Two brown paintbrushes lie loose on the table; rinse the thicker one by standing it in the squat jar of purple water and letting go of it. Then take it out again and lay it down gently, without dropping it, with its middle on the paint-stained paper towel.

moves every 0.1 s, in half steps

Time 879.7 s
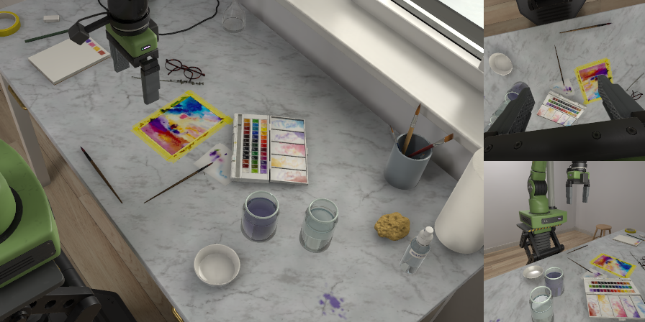C550 R468686442500600500438500578094e429594402

R500498497
R497504497500496500500
R493512496500488500500
R487526496500476500500
R483538498500466500500
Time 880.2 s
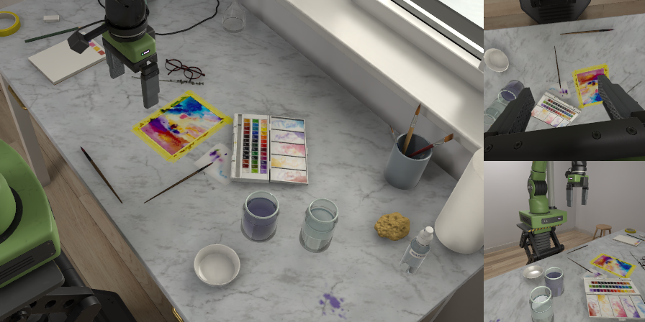C550 R466690442500600500429500570094e429594403

R477550498500456500500
R472560498500446500460
R469566496501442499460
R469568496503440500460
R469568496501440501500
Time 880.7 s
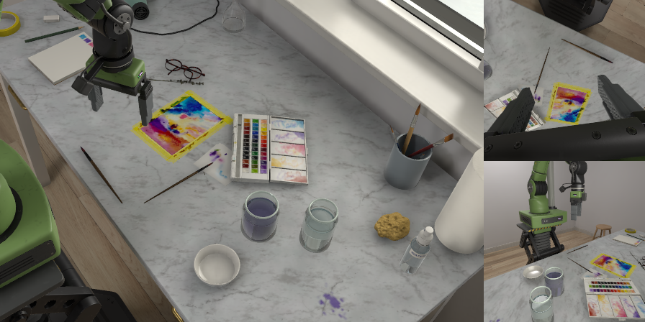C550 R458708442500600500403500526091e433597409

R469568499500442500500
R469570499500442500460
R470570497500444500470
R471574496501444499500
R473578497501446499500
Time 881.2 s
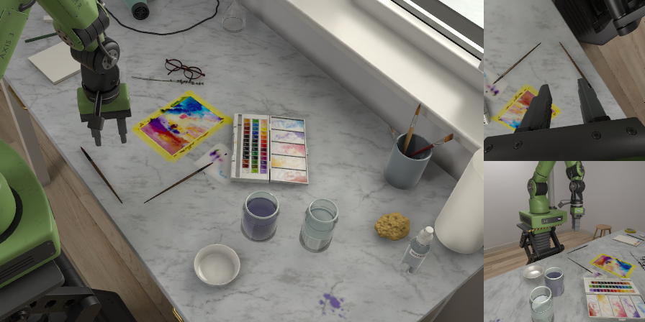C550 R451728442500600500404500473040e439607421

R474584498500450500500
R476590500500454500500
R480594498500460500500
R484594496501470499500
R490578496503482500500
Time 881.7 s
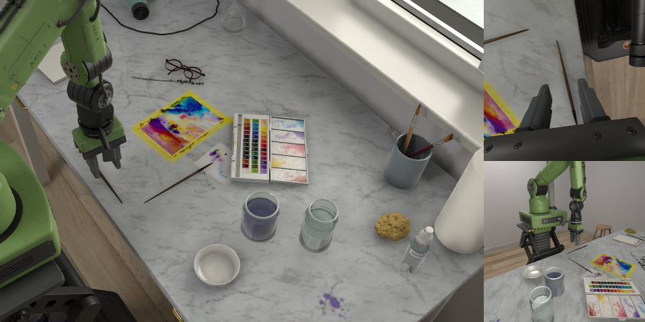C550 R445753442500600500420500441040e447627438

R496556496501492501500
R500528497
R500510497
R499500499501500499500
hold
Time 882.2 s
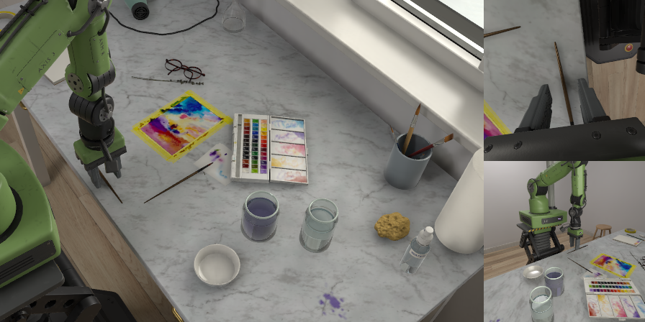C550 R445759442500600500421500439040e449636441

hold
R501506499
R501520499
R501526499
R499522499
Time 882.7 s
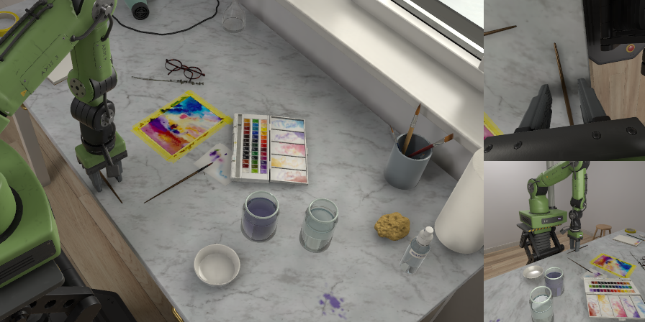C550 R445764442500600500421500439040e450639442

R499514499
hold
hold
R500500497500500500460
hold
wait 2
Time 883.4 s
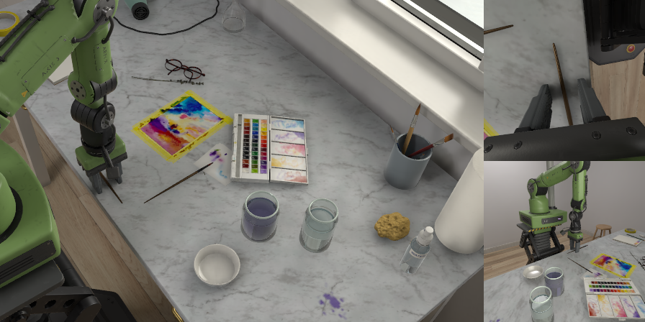C550 R445765442500600500421500439034e450641443

hold
hold
hold
hold
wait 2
R503480497
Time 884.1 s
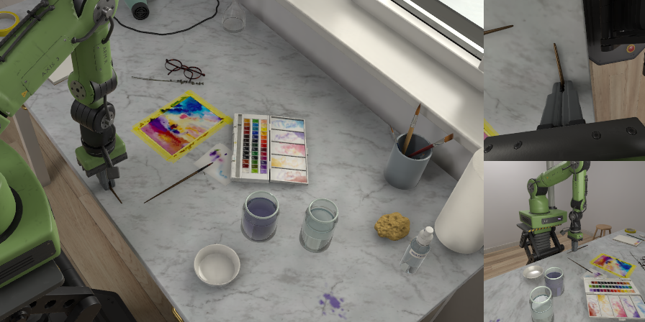C550 R445765442500600500421500439004e450641443

R508456494499500499500
R526434486493502496500
R547424475486504492500
R573426464481506488500
R592436456475508485500
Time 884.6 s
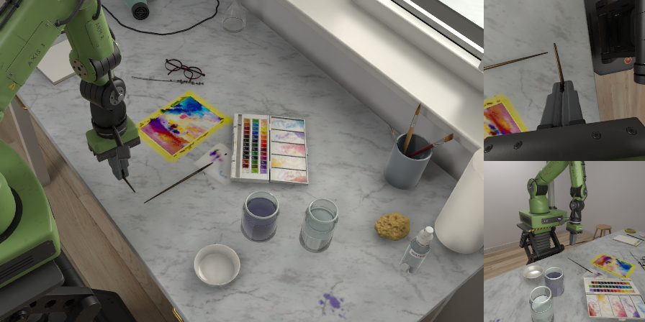C550 R457747436507599489419499442004e447626436

R601442452472508483500
R601442452472506483500
R601442449472506483500
R601442449471508481500
R601442452471508481500
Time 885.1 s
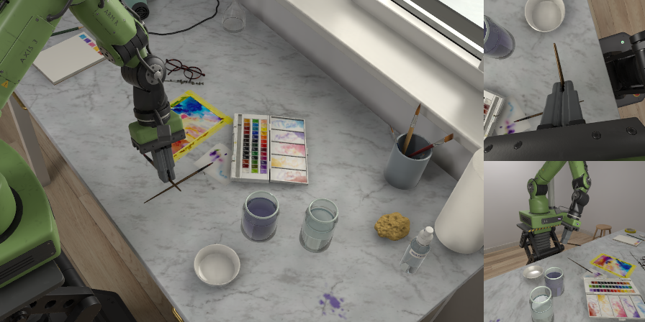C550 R482734425518592465415497447004e447621433

R601442452472506483500
R601440452472506483500
R600440450472508483500
R598440452472508480500
R598442452472506480500
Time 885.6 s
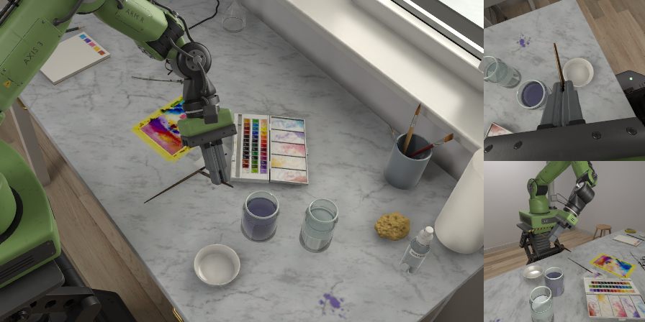C550 R511717411528574439411497455004e450628436

R597448453472506483500
R597458453475506485500
R593476458480504487500
R582494461484502488500
R562504470487502491500
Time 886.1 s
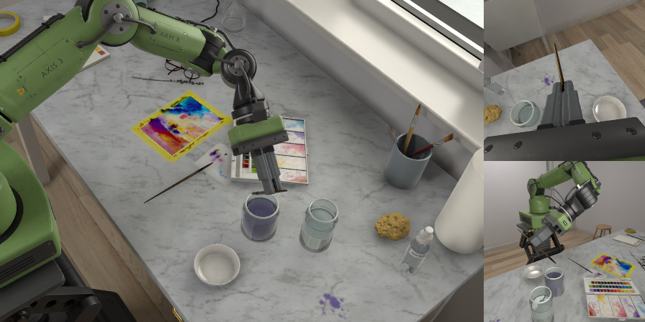C550 R535710400532557425408499460004e459646438

R542508478
R519506488497500497500
hold
hold
hold
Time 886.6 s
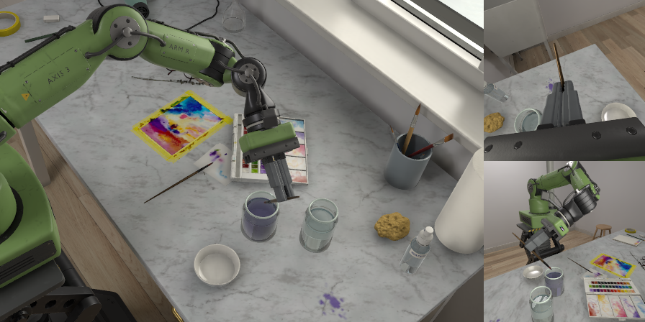C550 R539711398533555423408500460004e462653437

hold
hold
R500496497
R498496496
R498496496
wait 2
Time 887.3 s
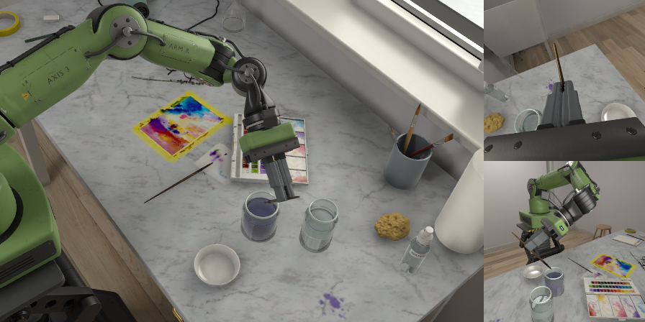C550 R539711398533555423408500460004e462652437

R496516504
R492536512
R489552517
R490562520
R488566522
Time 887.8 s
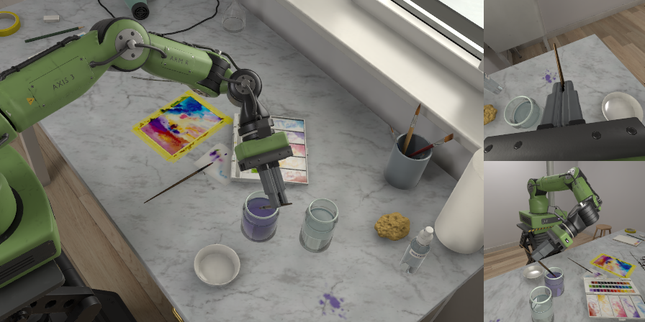C550 R537723402533555423408500460004e462660439

R488562522
R491550516
R492538512
R493526507
R496518504
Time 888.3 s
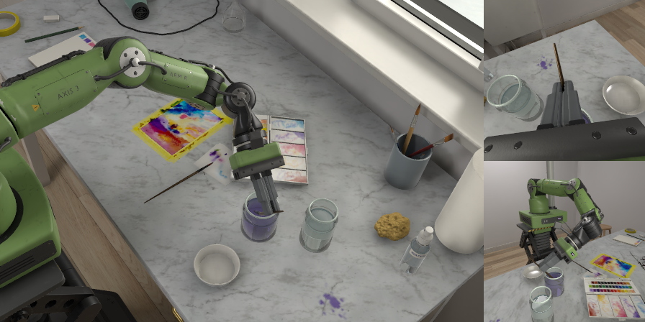C550 R535735406533555423408500460004e462671440

R497508500
hold
hold
R499496499500500500526
hold
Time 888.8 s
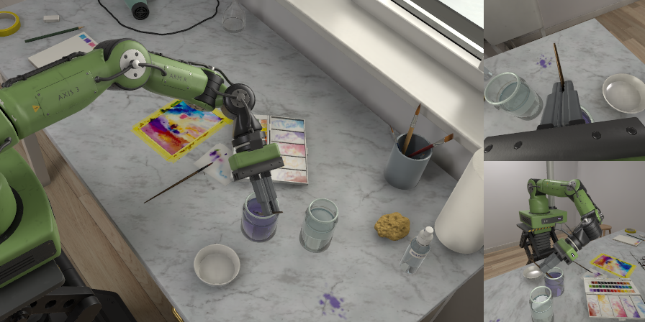C550 R535735406533555423408500460004e462672440

hold
R500498497
hold
hold
R497496500500500500536
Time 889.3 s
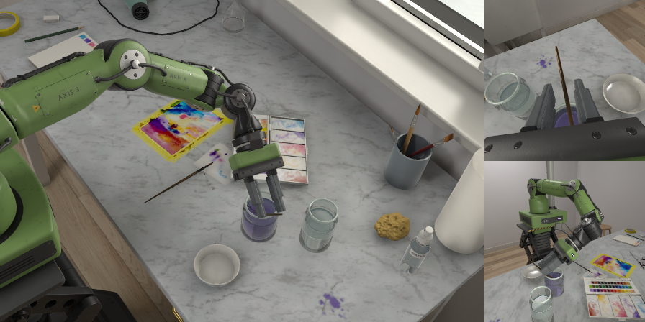C550 R535735406533555423408500460037e462672440

R492486514503500500500
R486476528504500501500
R482474532504500501500
R484478526504500501500
R492486514
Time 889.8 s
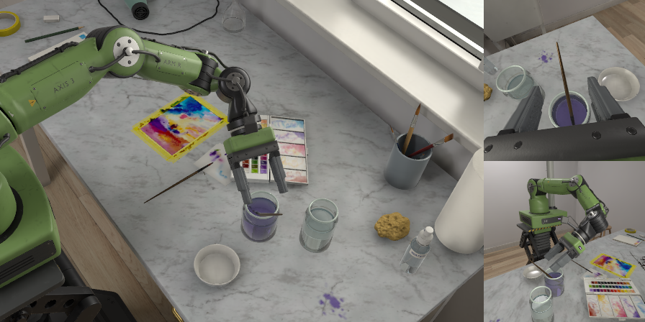C550 R532731413533557425408500460066e459668442

R497492503501500501500
hold
R500498497
hold
hold
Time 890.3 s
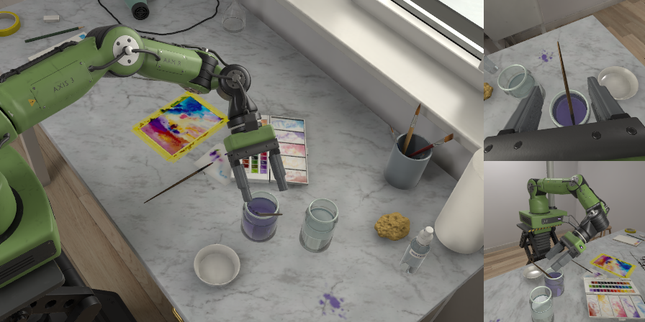C550 R532730414533558425408500460066e459667442

R504508484500500500464
R509516473
R510522466
R511522467
R509518473
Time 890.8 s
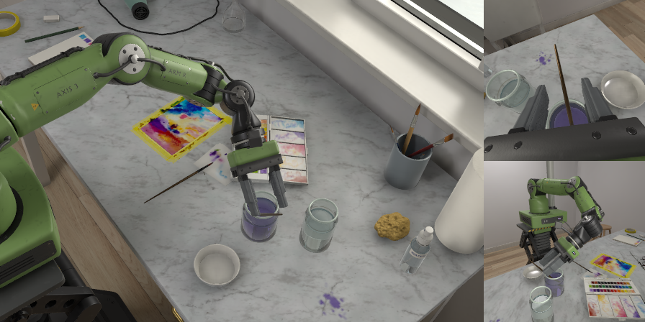C550 R534735407532558425408500460042e462669440

R506510481
R504504490
hold
hold
R499496499500500500470
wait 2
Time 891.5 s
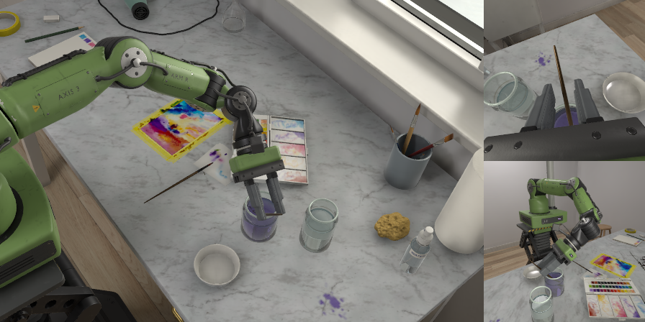C550 R535737406532558425408500460030e463670439

hold
hold
hold
hold
hold
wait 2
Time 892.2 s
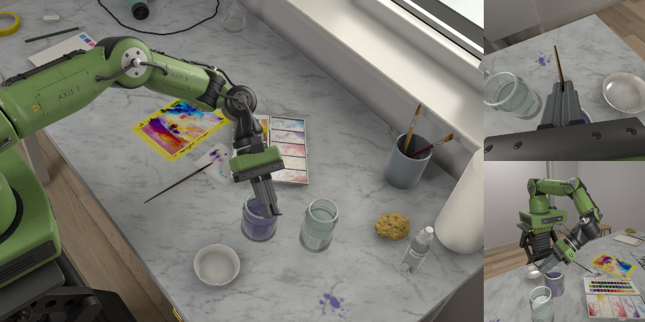C550 R535737406533558425408500460004e463670439

R501476490
R505452483
R510428477
R512416473
R511408470
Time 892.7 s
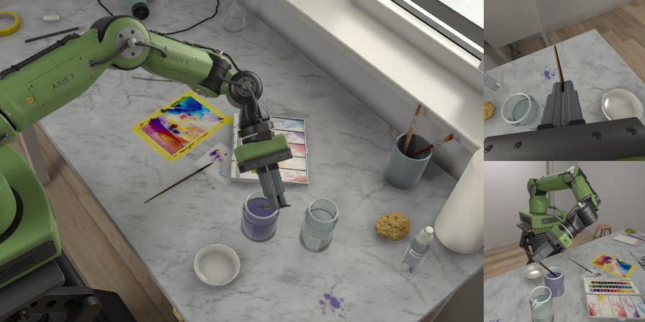C550 R537723401533558425408500460004e463659438

R509412476503502500500e502438480
R493442502514506502500
R475482534527514506500
R455526564537518507500
R444558584544522508500
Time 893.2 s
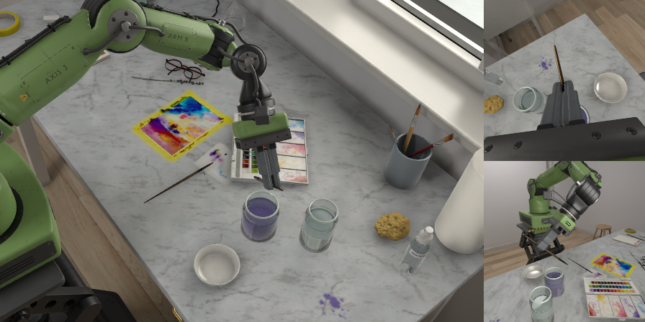C550 R532716409523574437405505470004e463644434

R439572593547522511500
R439572596550522511500
R439572599550524511500
R440572597549524509500
R443574594549522509500
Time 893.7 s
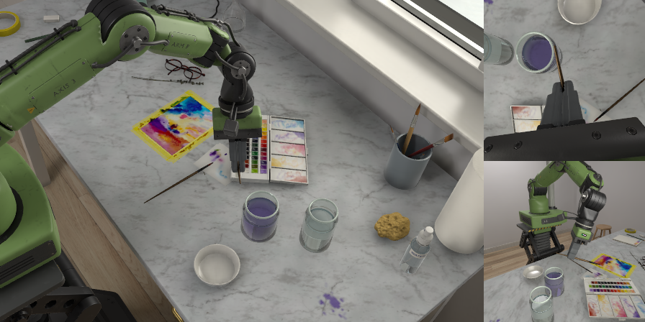C550 R516735435507596471400505493004e467641427

R447574590546520509500
R456578574537516507500
R467580554529512504500
R479568532519508503500
R489548515511504502500
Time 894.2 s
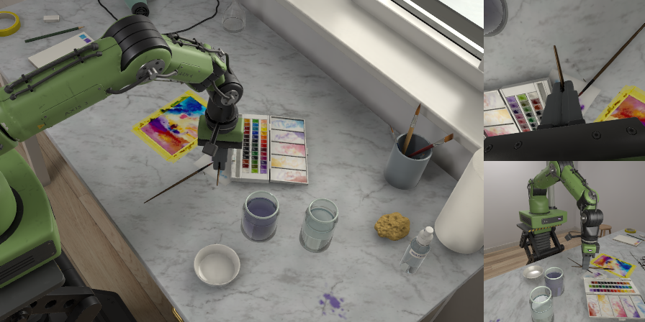C550 R508755451500600496400500505004e473649422

R496524504504502501500
R499506499
hold
hold
R500512497
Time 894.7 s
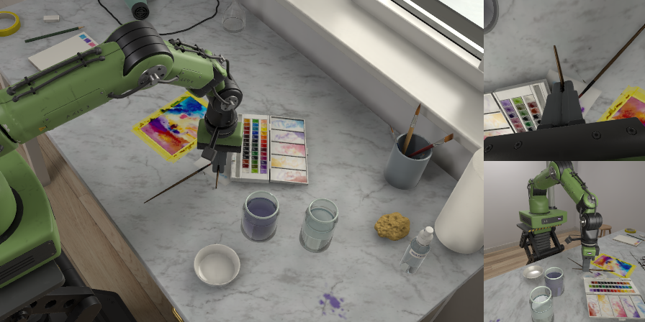C550 R508757451500600497400500506004e474652422

R500524500
R500526500
R499520499
R499516499
R499510499
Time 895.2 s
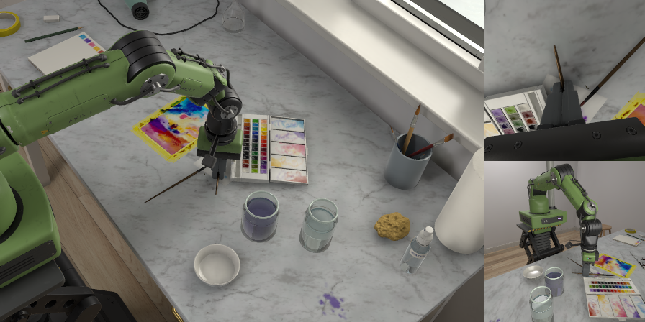C550 R507763452499600497400500506004e474657423

R500504497
hold
hold
R499498499
R499498499500500500514
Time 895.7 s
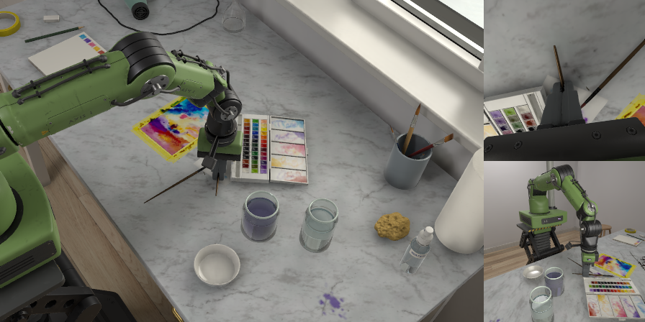C550 R508764451500600497400500506004e474658423

hold
hold
hold
hold
hold
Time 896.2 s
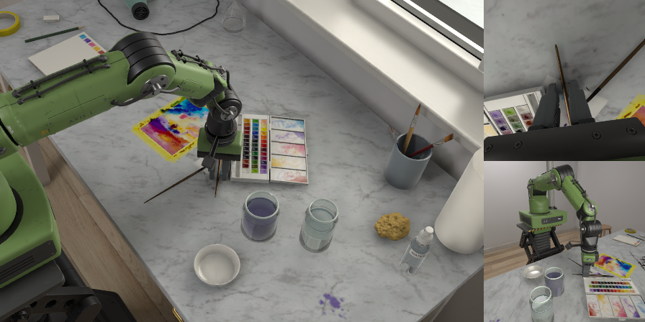C550 R508764451499600497400500506018e474658423

R499494499
R499476499
R499454499501500499540
R499428499501500499540e497446486
R500408500500500500540
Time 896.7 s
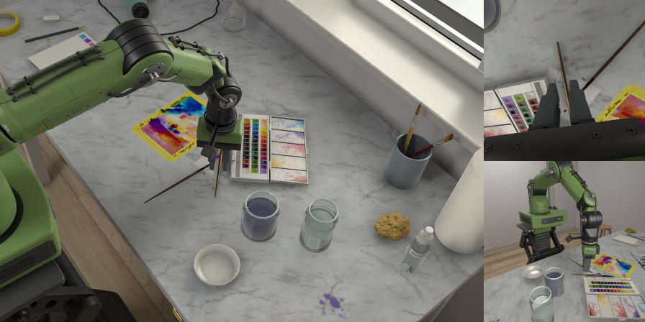C550 R507755452500600498400501506018e474650422

R500402500499500501540
R499408501499500501540
R497430500500500500540
R499452499500500500540
R500476497500500500536
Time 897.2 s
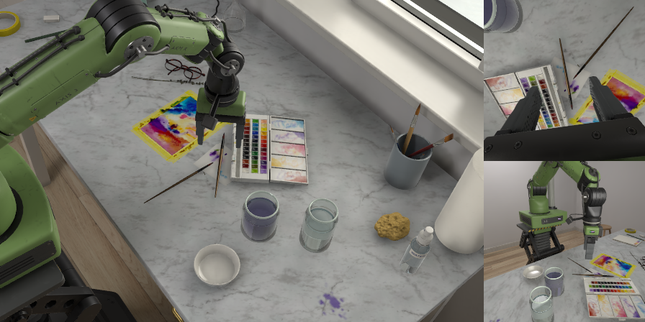C550 R508734452500600498400500506078e470636419

hold
R499498499
hold
hold
hold
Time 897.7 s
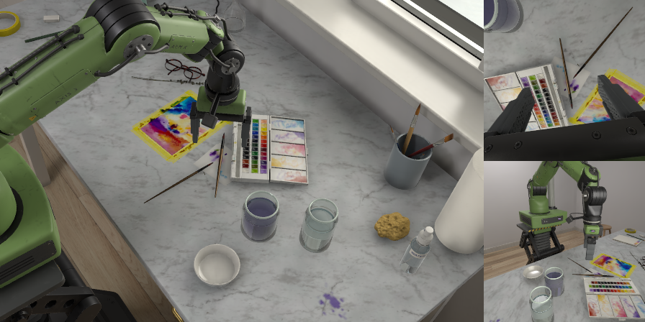C550 R508734452500600497400500506094e469636419

hold
hold
hold
hold
hold
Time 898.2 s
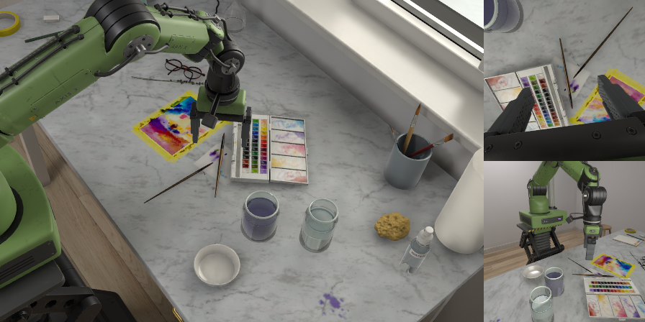C550 R508734452500600497400500506094e469636419

hold
hold
hold
hold
hold
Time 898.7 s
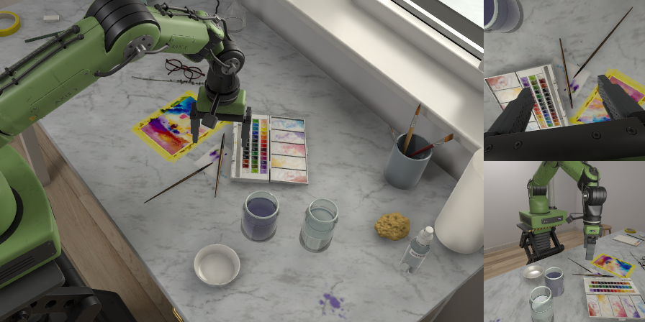C550 R508734452500600497400500506094e469636419

hold
hold
hold
hold
hold
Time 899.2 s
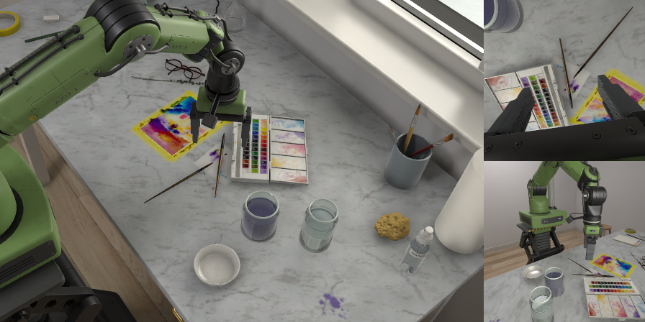C550 R508734452500600497400500506094e469636419

done
